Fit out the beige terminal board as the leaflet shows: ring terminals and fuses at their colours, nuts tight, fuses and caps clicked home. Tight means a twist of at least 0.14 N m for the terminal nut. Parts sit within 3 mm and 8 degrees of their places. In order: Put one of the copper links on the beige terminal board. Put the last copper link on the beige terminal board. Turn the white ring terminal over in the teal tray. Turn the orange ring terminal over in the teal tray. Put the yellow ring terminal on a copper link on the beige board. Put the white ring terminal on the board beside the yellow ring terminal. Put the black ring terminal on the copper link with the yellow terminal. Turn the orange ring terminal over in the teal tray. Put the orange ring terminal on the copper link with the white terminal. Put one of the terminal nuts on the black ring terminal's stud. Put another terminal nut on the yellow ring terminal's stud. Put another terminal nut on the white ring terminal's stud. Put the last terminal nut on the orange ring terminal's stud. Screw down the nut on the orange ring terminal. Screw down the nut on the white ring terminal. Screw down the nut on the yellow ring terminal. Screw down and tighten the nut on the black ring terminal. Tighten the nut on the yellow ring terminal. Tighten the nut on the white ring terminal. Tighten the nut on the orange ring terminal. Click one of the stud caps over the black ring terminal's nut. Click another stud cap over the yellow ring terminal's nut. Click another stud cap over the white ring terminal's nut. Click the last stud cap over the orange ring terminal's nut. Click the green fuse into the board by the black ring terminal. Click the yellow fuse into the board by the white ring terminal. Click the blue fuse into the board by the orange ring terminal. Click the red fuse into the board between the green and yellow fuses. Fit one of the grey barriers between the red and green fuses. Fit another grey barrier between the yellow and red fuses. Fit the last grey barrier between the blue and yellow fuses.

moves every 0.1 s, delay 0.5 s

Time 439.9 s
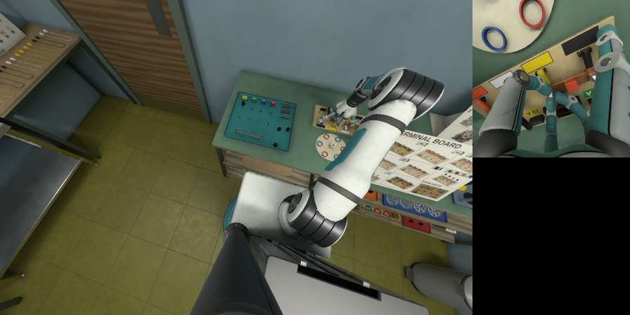C569 R647699379500600500513500599009t500488632i600468640m507510632r492510632l401467641e600576311

R500500499500519500500
R500500499500518500500
R500500499500518500500
R499500499500518500500
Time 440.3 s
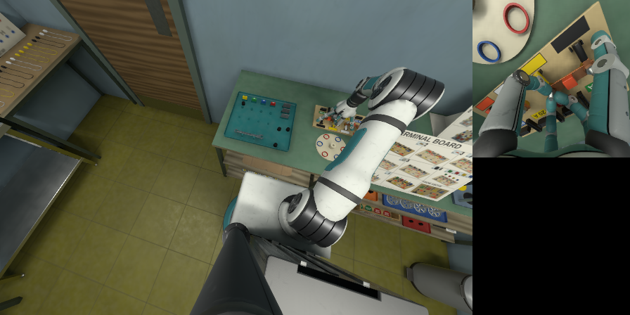C569 R647699379500600500535500594009t500488632i593470643m507510632r492511632l400468640e600576311

R499500499500518500500
R499500499500518500500
R499500499500519500500
R499500499500519500500m485486482r509483484
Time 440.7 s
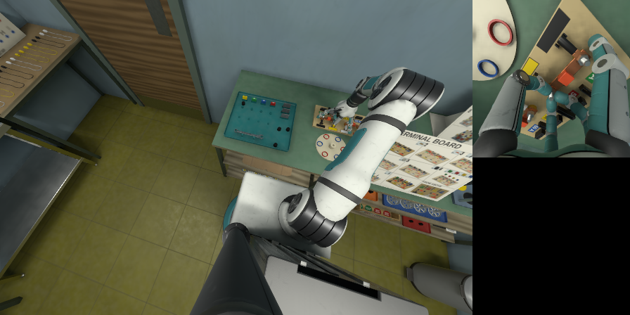C569 R647699379500600500559500581009t500488632i589471645m508510632r493511632l400468640e600576311

R499500499500518500500
R499500499500518500500
R499500499500514500500
R499500499500507500500
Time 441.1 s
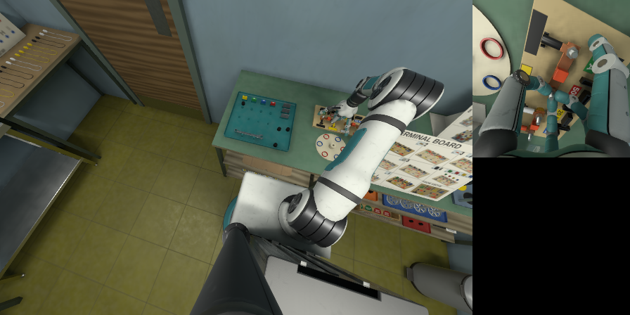C569 R647699379500600500578500562009t500488632i589471645m509509633r494511632l400468640e600576311

Rm483487482r508482484
hold
hold
Rt500510491m491492492r505490493
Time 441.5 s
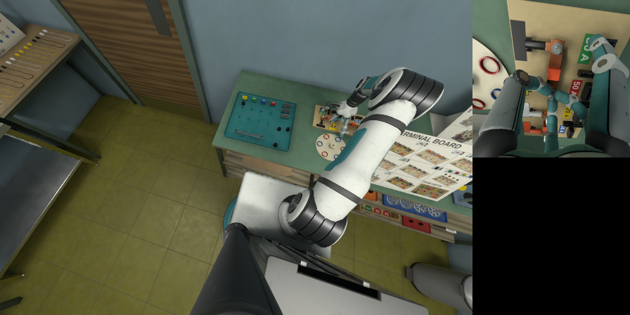C569 R647699379500600500592500539009t500488632i589471645m509509632r494511632l400468640e600576311

Rt500499500m500499500r501500500
Rm500501500r500501500
Rt500499500m501501500r499501500
Rt500498500m501501500r499501500
Ri502499499m501502500r499501500l499500499
R500499499t500495500i503499499m503505500r496504500l498499499
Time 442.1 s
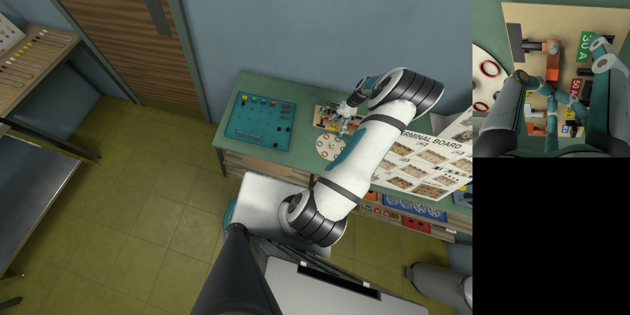C569 R647699379500600500593500536009t500488632i589471645m509509633r494511632l400468640e600576311

Rt500495501i513496493m502506500r495504500l494498496
Rm501504500r495503500l493498494
Ri514496492m499502500r498500500
Ri519496486l496499497
Ri519497485l489496491
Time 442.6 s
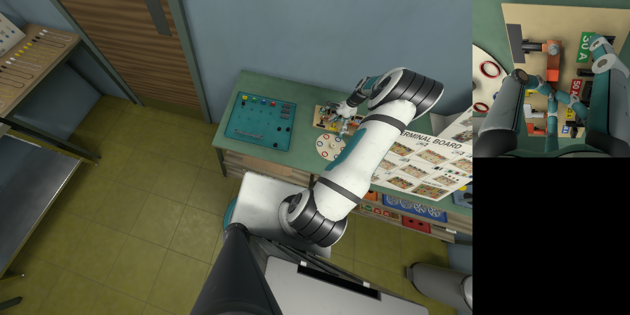C569 R647699379500600500593500536013t500486632i589471645m511510633r494513632l400468640e600576311

Ri516499486
Ri506499494l493498494
Ri502499498l496499496
R501493499500498500500i499499501
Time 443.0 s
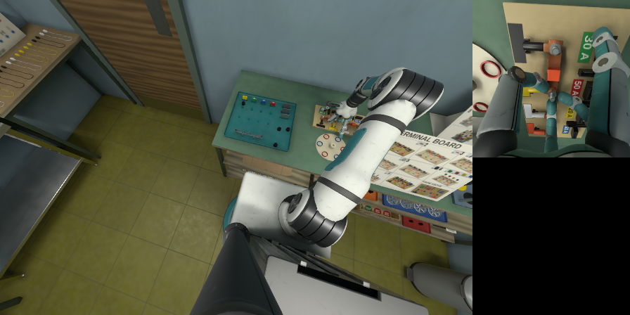C569 R647699379500600499593500537023t500481633i597466641m512515633r489516632l398467638e600576311

R502482498500492500500
R506479497501480500500i499500500l497499497
R511486495500465500500
R515493494500455500500
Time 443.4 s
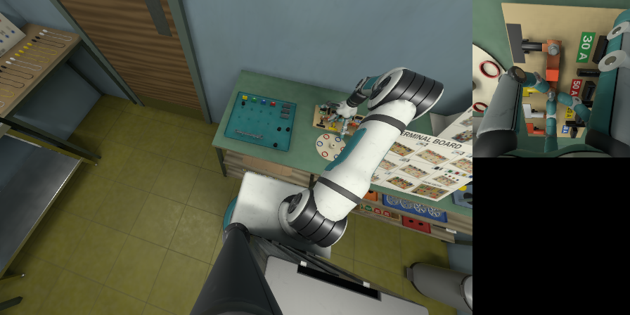C569 R647699379500600499593500536022t500481633i615464627m511515633r489516632l389464631e600576311

R516495495500452500500
R516495495500451500500i500500501
R515495494500451500500
R515494494500451500500i500500501
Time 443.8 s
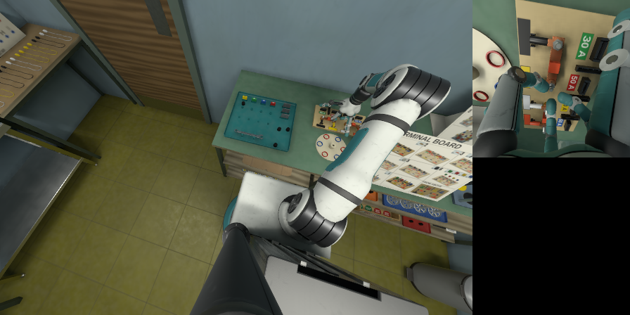C569 R648693379500600500587499549022t500481633i613463629m511515633r489516632l390464632e599573309

R515494494500452500500
R514495495500454500500
R512496495500462500500i501500499
R508497496500472499500
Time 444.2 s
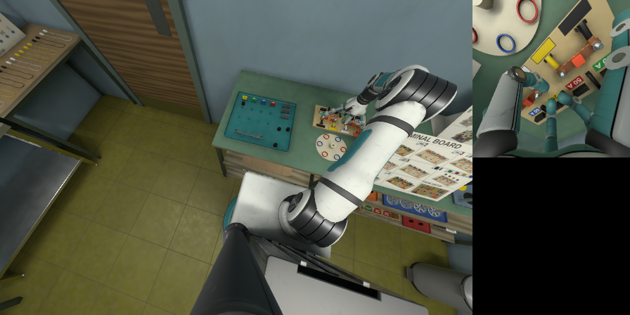C569 R655691377500600500535500594022t500481633i613463629m511515633r489516632l388464630e602574308

R504497498500485499500i502499498
hold
hold
hold
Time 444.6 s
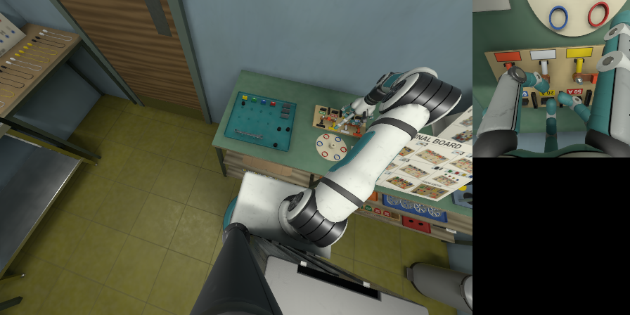C569 R661689374500600500465500594022t500481633i612464630m511515633r489516632l388464630e605575306

hold
hold
R499499500
hold
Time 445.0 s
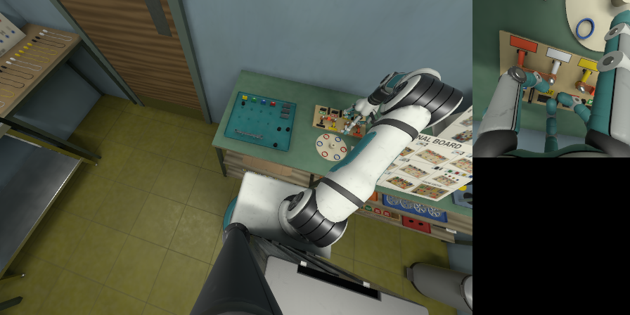C569 R664688374500600500442500581022t500481633i612464630m511515633r489516632l388464630e606576306

hold
R499500499
R499508499
R499517499
R499518499
R499515499
R499512499
R500510499
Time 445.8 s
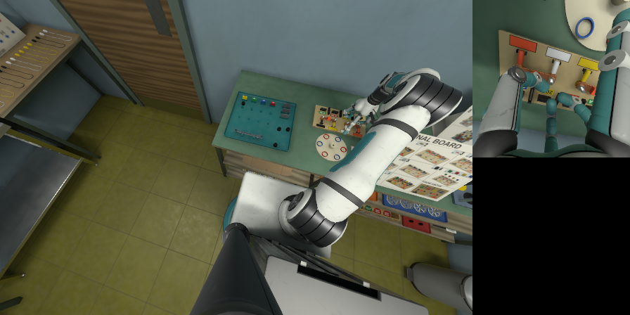C569 R664689374500600500442500582022t500481633i613463629m511515633r489516632l388464630e606576306

R500505499
R500501499
hold
hold
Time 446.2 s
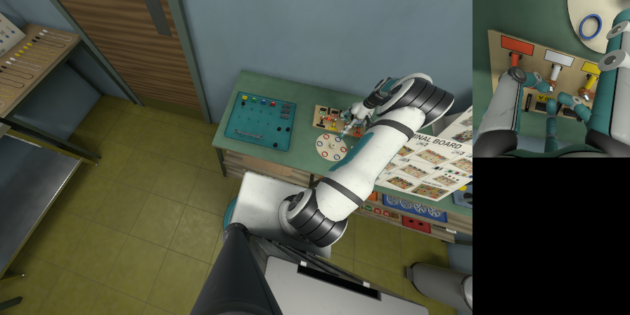C569 R663696374500600500442500582022t500481633i613463629m511515633r489516632l388464630e607580307

Rt500504500m498497500r501498501l499499499
Rt500505500m497496500r502496501
Rt500505500m497496500r503496500
Rt500505500m497496500r503496500l499500499
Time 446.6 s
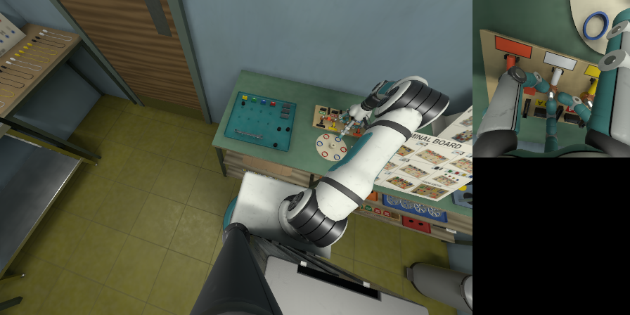C569 R664699374500600500442500582022t500481633i613463629m511515633r489516632l388464630e607582308

Rt500503500m497496500r503496500
Rt500499500m497496500r503496500
Rt500505497i499500501m497497497r502496497
Rt500514489i497501503m493491490r507491490l501501501
Rt500521481i494502505m489486483r511486483l504501503
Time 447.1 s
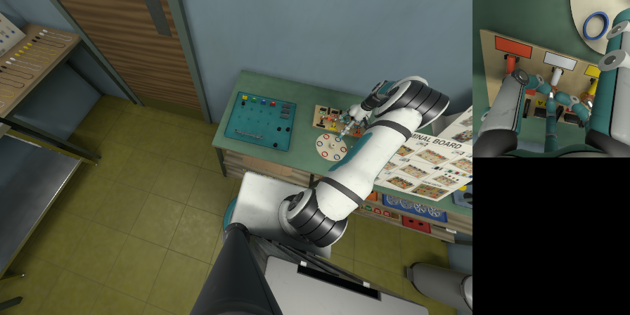C569 R664699374500600500442500582013t500486633i613463629m509512633r491512633l388463630e607582308

Rt500521479i493503507m489485483r512484482l506502505
Ri494502505l506502505
Ri494502505l504501503
Ri494502505l504502503
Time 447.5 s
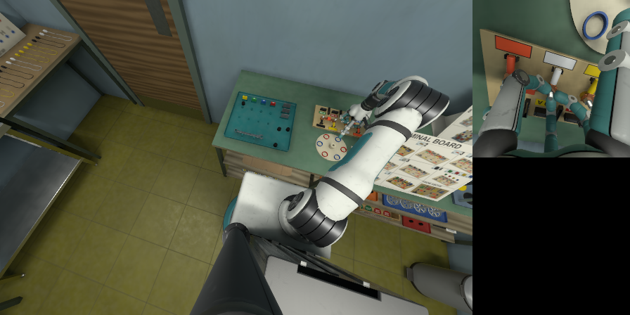C569 R664699374500600500442500582009t500487633i613463629m507509633r492510633l389464631e607581308

Ri494502504l505502504
R499499500500504501500
R499499500500511501500
R499499499500516501500i496501502r512483481
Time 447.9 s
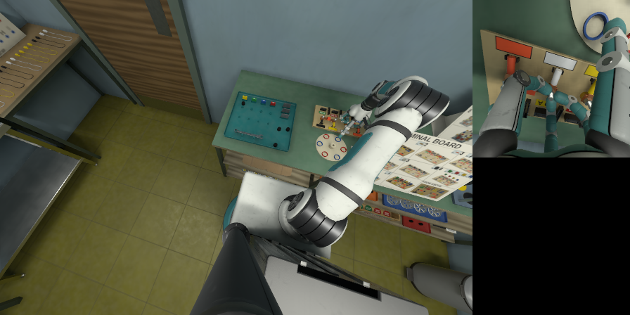C569 R664699374501600500442500582009t500488633i605466636m507509632r492510633l395466636e607581308

R499499499500518500500i495502503
R499499499500518500500
R499499499500518500500i495501502
R499499499500518500500
